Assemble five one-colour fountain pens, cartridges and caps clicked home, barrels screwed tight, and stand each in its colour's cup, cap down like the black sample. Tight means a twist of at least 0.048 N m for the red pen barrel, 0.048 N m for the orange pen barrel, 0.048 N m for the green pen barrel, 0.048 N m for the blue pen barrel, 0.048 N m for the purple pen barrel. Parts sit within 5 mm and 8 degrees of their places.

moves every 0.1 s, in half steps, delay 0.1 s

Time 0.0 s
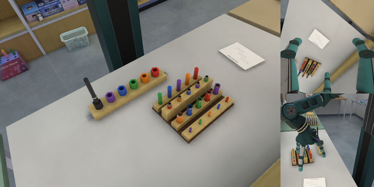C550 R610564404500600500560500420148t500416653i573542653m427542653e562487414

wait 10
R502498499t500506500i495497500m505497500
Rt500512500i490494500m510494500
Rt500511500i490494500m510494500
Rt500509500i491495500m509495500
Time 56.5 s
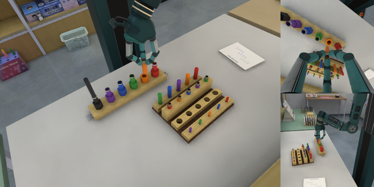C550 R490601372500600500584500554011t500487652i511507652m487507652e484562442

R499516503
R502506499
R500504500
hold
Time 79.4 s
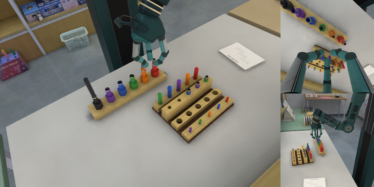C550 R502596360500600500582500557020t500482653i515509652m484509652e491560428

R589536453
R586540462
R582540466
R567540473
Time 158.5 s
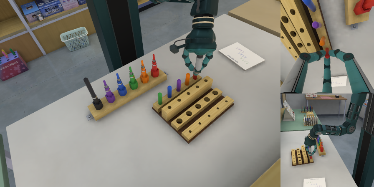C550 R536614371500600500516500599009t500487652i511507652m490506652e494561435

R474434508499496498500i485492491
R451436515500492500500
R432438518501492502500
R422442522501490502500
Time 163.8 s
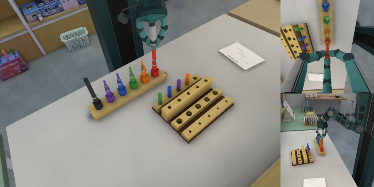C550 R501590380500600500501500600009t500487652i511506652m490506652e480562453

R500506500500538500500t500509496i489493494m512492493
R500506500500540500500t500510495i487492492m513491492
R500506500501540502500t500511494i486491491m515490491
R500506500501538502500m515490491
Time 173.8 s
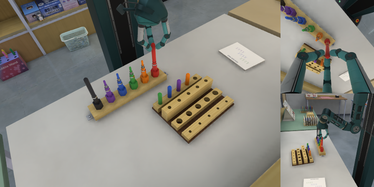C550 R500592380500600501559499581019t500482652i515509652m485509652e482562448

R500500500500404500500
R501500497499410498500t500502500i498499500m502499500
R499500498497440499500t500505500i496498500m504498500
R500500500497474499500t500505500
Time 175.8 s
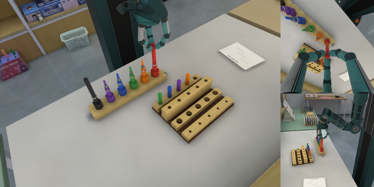C550 R500592381500600501558499581016t500484651i514508652m486508651e482562448

R500500500499404498500t500498501i502501500m498501501
R500500500499410498500t500500502i499499501m500500502
R500498500497442499500t500503501i497498501m502499501
R500500500497474499500t500504500m504498500
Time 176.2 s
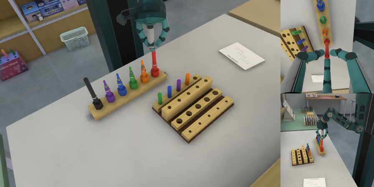C550 R500592381500600501496499600018t500483653i515509652m485509653e480562455

R500500500t500503499i497498499m504498499
R500500500500506500500t500507497i491495495m510494495
R500500500500540500500t500511495i487493492m513492492
R500500500500574500500t500510495i488493493m512493493
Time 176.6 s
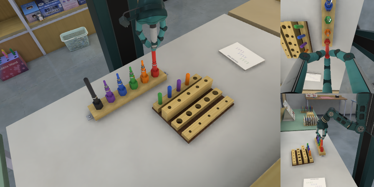C550 R500592381500600500495500600010t500487652i512507652m488507652e480562455

R500500500500592500500t500509496i489494494
R502500499500596500500m511494494
R502500499500596500500
R502500499500592500500t500506497i492495496m508495496
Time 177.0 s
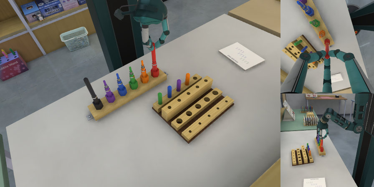C550 R500592381501600500558500581009t500487652i511506651m489506651e483562447

R500498500501560502500t500502499i497498499m503498499
R500498500503526501500t500499500i501500500m499500500
R500500500t500499500
R500500500500494500500t500498499i502501499m499501499
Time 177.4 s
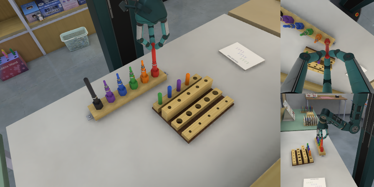C550 R500592381500600500584500555012t500486652i512507652m488507652e485562442

R500500500500460500500t500498500m498501500
R500500500500424500500t500497500i502501500m498501500
R498500501500408500500m498501500
R498500501500404500500t500498500i502501501m498501500
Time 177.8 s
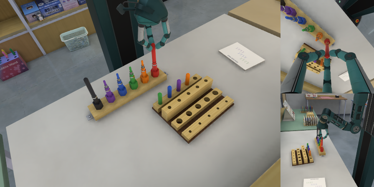C550 R500592381500600501559500581016t500483652i514508651m486508652e482562448

R500500500499404498500i502501501
R500500500499410498500t500502501i499500501m501499501
R500500500497440499500t500504501i497498501m503498501
R500500500497474499500t500504500i496498500
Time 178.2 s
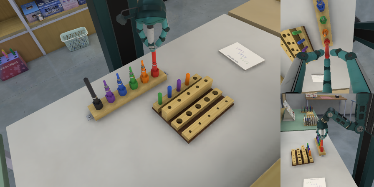C550 R500592381500600501496499600018t500483652i515509653m485509652e480562455

R500500500t500503499i496497498m504498498
R500500500500498500500t500507497i491495495m509495495
Rt500508496i489494494m511494494
Rt500509496i489494494m511494494
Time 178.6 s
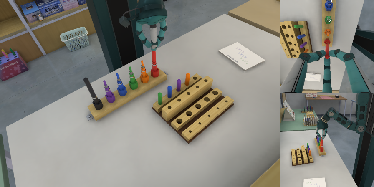C550 R500592381500600500490500599010t500487652i511507652m488507652e480562455

R500500500500508500500i489494494
R500500500500540500500
R500500500500574500500
R500500500500592500500m510494495
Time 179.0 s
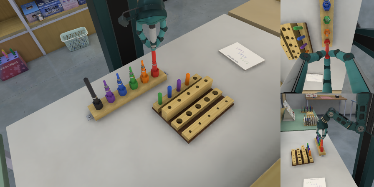C550 R500592381500600500509500600009t500487652i511506652m489507651e480562453

R502500499500596500500
R502500499500598500500i490494495
R502498499501592502500t500506497i493496496m507496496
R499498498501560502500t500502499i497499499m502499499
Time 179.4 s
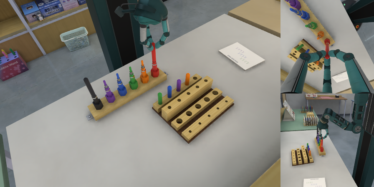C550 R500592381500600499572500570009t500487652i511506652m489507652e484562444

R500500500500526500500t500499500i501500500m499500500
R500500500t500499500m499501500
R500500500502494499500t500498500i502501500m499501500
R500500500503460501500t500498500m498501500
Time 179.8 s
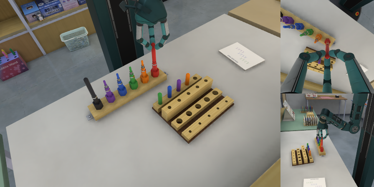C550 R500592381500600499584500555013t500485652i513507652m487508652e485562442

R500500500501424502500t500497500i503501500m498501500
R500500500500406500500m498501500
R499500503499404498500t500498500i502501500m498501500
R499500503499404498500t500498500i502501500
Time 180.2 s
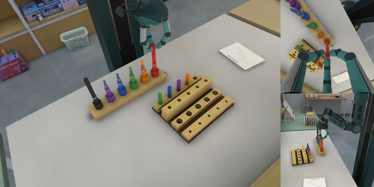C550 R500592381500600501543499590018t500482652i515509652m485509652e481562451

R500500500499410498500t500502500i498499500m502499500
R501500497497440499500t500501500i498499500m502499500
R499500498497474499500t500506498i492496497m507496497
Rt500503500i497498500m503498500
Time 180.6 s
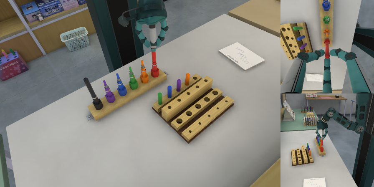C550 R500592380500600500491500600016t500483652i514508652m486508652e480562455

R500500500500506500500t500504499i496497498m505497498
R500500500502540499500t500508496i490494494m511494494
R500500500502576499500t500513493i483490489m517490489
R500500500500592500500i484491490m516491490
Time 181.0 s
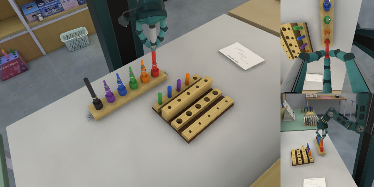C550 R500592381501600501509499600010t500486651i511506651m489506651e480562453

R502498499499596503500t500511494
R502498499501598502500
R502498499500590500500t500508496i489493493m511494493
R500500500500560500500t500503499i496498498m504498498
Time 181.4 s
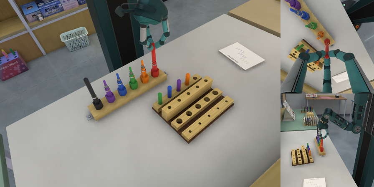C550 R500592381500600500572500570009t500487651i511506651m489506651e484562444

R500500500501526502500t500499500i501500500m499500500
Rt500499500
R500500500500494500500t500498500i501501500m499501500
R500500500502462499500
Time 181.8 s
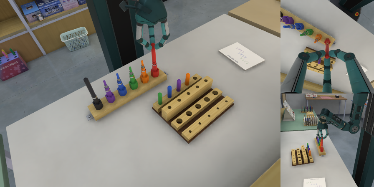C550 R500592381500600500583500555013t500485651i512507651m488507651e485562442

R498500501502426499500
R498500501500406500500
R498500501498402501500
R500500500499404498500i501501500m498501500
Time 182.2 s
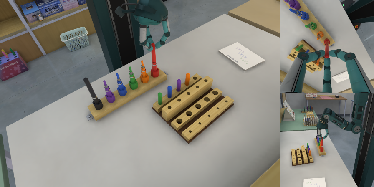C550 R500592381500600501543499590014t500484651i513507651m487507651e481562451

R500500500499410498500t500501501i500500501m500500501
R502500499497440499500t500501500i499500500m501499500
R502500499497474499500t500506497i492495496m509495496
Rt500502501i498499501m502499501
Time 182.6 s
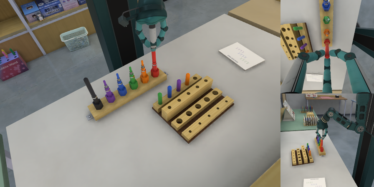C550 R500592381500600500491500600013t500485652i513507651m487507652e480562455

R498500501500506500500t500504499i495497498m505497498
R498500501502540499500t500509496i489494494m511493494
R500500500502574499500t500513493i484491489m516491489
R502500499500592500500t500510494i486492491m514492491
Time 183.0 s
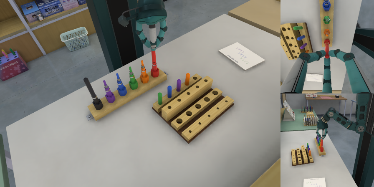C550 R500592381501600500509500600009t500487651i511507651m489506652e480562453

R501500497499596503500t500510494m514492491
R500500500501598502500t500511494i485492491m515491491
R500498500500592500500t500509496i489493493m512493493
R500498500500560500500t500503499i496498498m504498498
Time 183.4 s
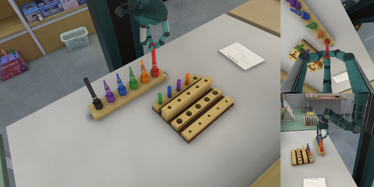C550 R500592381500600500572500570009t500487651i511506651m489506651e484562444

R502500499501526502500t500499500i501500500m499500500
R500500500t500499500i501501500m499501500
Rt500498500i501501500m499501500
Ri501501500m499501500
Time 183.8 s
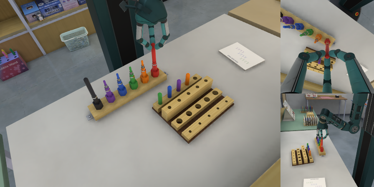C550 R500592381500600500584500554013t500485652i513507651m487507652e485562442

hold
hold
R500500500500460500500t500498500i502501500m498501500
R500500500500422500500i502501501m497502501
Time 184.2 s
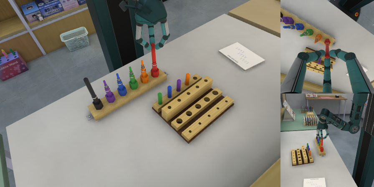C550 R500592381500600500582500557015t500484652i514508651m487508652e484562444

R499500503500404500500t500498501i502501501
R501500502499404498500t500498501i502501501
R500500500499404498500
R499500498499410498500t500502500i498499500m502499500
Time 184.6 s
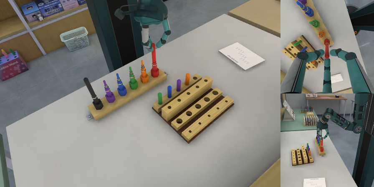C550 R500592381500600501527500596020t500481652i516509652m484509652e480562453

R499498498499440498500t500505500i496498500m504498500
R500498500499474498500
R500500500500492500500t500503499i496497498m505497498
R500502500500506500500t500501500i499499500m502499500
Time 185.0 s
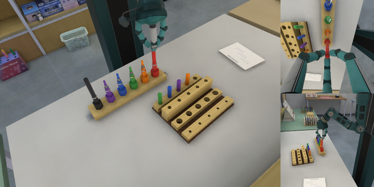C550 R500592381500600500490500600013t500485652i513507652m487508653e480562455

R500500500500540500500t500504499i496497498m505497498
R500500500500576500500t500508496i490494495m510494495
R500500500500592500500t500512494i485491491m515491491
R502500499500596500500t500509495i488493493m512493493
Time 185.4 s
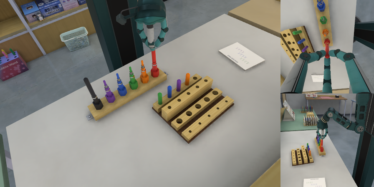C550 R500592381501600500527500596010t500487652i511507652m488507652e481562451

R502500499501596502500t500507497i490494495m510494494
R502500499501592502500t500505498i493496497m507496496
R500498500501560502500t500502499i498499499m503498499
R500500500500526500500t500500499i500500499m499500500
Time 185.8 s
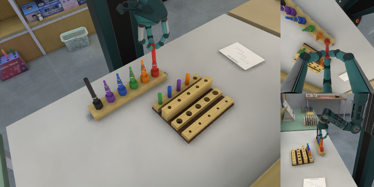C550 R500592381500600500581500559010t500487652i511507652m488507652e485562443

R500500500t500499500i501500500
R500500500500494500500t500498500i501501500m498501500
R500500500501460502500t500498500i502501500m498501500
R500500500501424502500t500497500i503502500m497502500
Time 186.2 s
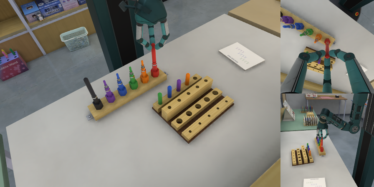C550 R500592381500600500581500559014t500485652i513508652m487508652e484562444

R498500501500408500500
R498500501499404498500t500498500
R500500500499404498500
R500500500499410498500t500502500i498499500m502499500
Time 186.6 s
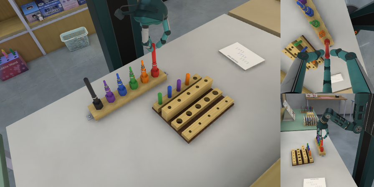C550 R500592381500600501527499596020t500482652i516509652m484509652e480562453

R500498500499440498500t500504500i496498500m504498500
R500500500500474500500
R500500500500492500500t500502499i497498498m504498498
R500500500500506500500t500507497i491495495m510494495
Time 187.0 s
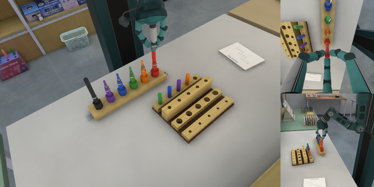C550 R500592381500600501490499600013t500485652i513507652m487508653e480562455

R500500500500540500500t500512494i485491491m516491490
R500500500500576500500t500514493i483490490m517490489
R500500500500594500500
R502500499498596501500t500512494
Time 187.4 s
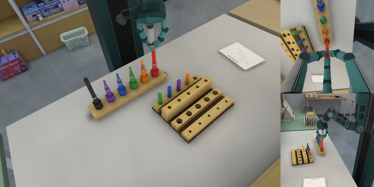C550 R500592381500600500527499596009t500487651i511506651m489506651e481562451

R502500499498596501500
R502498499500590500500t500509495i488493493m513493492
R500498500503560501500t500503499i496498498m504497498
R500500500503526501500t500499500i501500500m499500500
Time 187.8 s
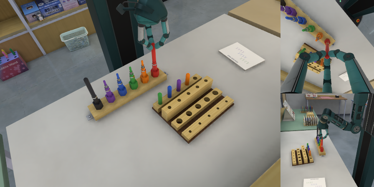C550 R500592381500600499580500560009t500487651i511506651m489506651e485562443

R500500500t500499500m499501500
R500500500500494500500t500498500i501501500m499501500
R500500500500460500500i501501500m499501500
R500500500500424500500t500499500
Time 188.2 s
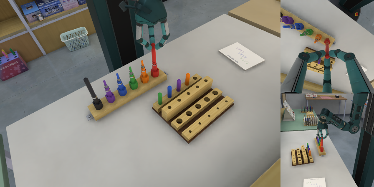C550 R500592381500600500581500559014t500485652i513507651m487508652e484562444

R500500500500408500500
R498500501500404500500t500498500i502501500m498501500
R498500501499404498500t500497501i503501501
R500500500499410498500t500501501i500500501m501499501
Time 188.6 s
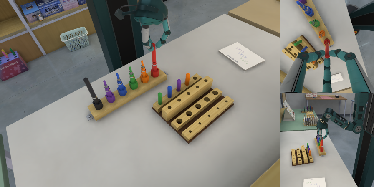C550 R500592381500600501526499596017t500483652i514508651m485508652e480562453

R502500499497440499500t500501500i499499500m502499500
R500500500497474499500t500506497i492495496m508495496
Rt500503500i497498500m502499500
Rt500504499i495497498m505497498
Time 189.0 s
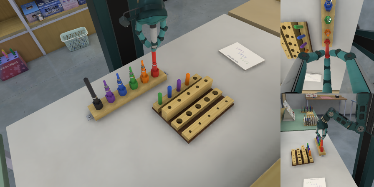C550 R500592381500600500490500600011t500485651i512507651m488507651e480562456

R500498500500500500500t500509496i489494494m512493494
Rt500513493i484491489m518490489
Rm516491489
R500500500500516500500
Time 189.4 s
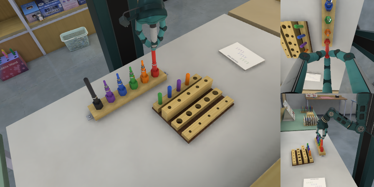C550 R500592381500600500490500599009t500487651i511506651m489506651e480562456

R500502500502552499500i485492491
R500502500502582499500m515491490
R502500499500594500500
R502500499499596503500
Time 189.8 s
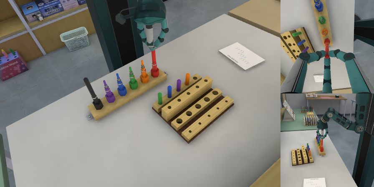C550 R500592381501600500532499595009t500487651i511506650m490506651e481562451

R501500497501596502500
R501498497500582500500t500508496i491495495m509495495
R500498500500550500500t500501499i498499499m502499499
Rt500499500i501500500m499500500
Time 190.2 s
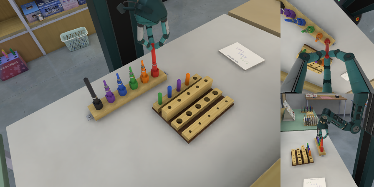C550 R500592380500600499582500558009t500487651i511506651m489506651e485562443

R500500500503504501500t500498500i501501500m499501500
R500500500501486502500t500498500i501501500m499501500
R500500500500448500500
R500500500500418500500
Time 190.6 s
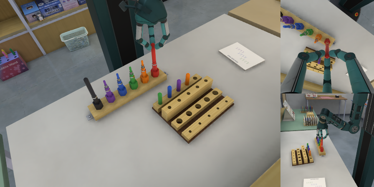C550 R500592381500600500579500562014t500484652i513508651m487507651e484562444

R498500501500406500500t500499500i501501500m498501500
R499500503499404498500t500498501i502501501m497502501
R500500500499404498500i503502501
R502500499499418498500t500503501i498499501m502499501
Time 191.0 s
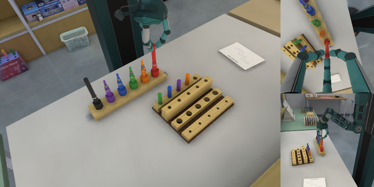C550 R500592381500600501522499598017t500482652i514508651m485508652e480562453

R501500497499450498500t500504500
R500500500499480498500t500504500
Rt500504498i496498498m505497498
R498500501500514500500t500508496i491495495m510494494
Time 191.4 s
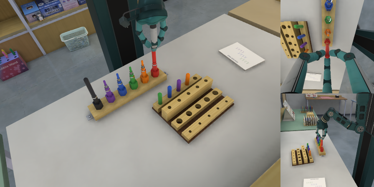C550 R500592381500600500490500599013t500486653i513507652m487508653e480562455

R500500500500552500500t500510495i487493493m513492492
R500500500500582500500i488493493
R502500499500596500500t500510495i487492492m513492492
R501500497501596502500
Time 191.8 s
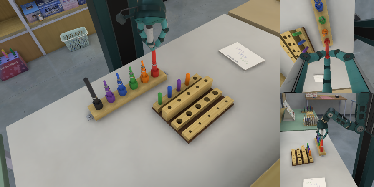C550 R500592381501600500531500595009t500487651i511507651m489507651e481562451

R502500499501596502500
R500498500501584502500t500506497i492496496m508495496
R500498500500550500500t500501500i499499500m501499500
R500498500500518500500t500499500i501500500m499500500
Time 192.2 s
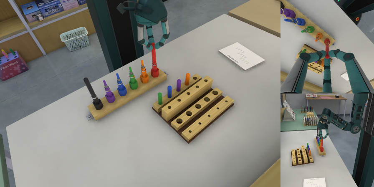C550 R500592381500600500582500558010t500487652i511507651m488507652e485562443

R500500500t500498500i501501500m499501500
R500500500501486502500t500498499i502501499m499501499
R500500500501448502500t500498499m498501499
R500502500500418500500t500498500i502501500
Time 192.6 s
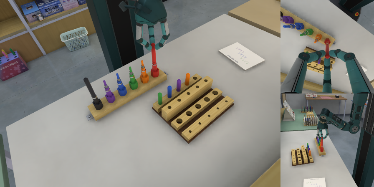C550 R500592380500600500579500562014t500485651i513508651m487508652e484562444

R500500500500406500500t500498501m498501501
R499498503499404498500t500498501i502501501m498501501
R498498501499402498500t500498501
R500500500499416498500t500503501i498499501m503499501
